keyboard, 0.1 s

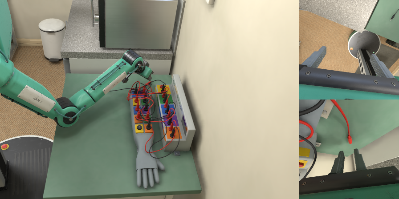R 70 862 1127, 38 79 48, -78 0 63, 25. L -419 519 1311, 0 100 0, 30 0 -96, 110. Camera 931, 6 67 74, 100 -10 0

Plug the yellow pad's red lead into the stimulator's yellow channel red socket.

-
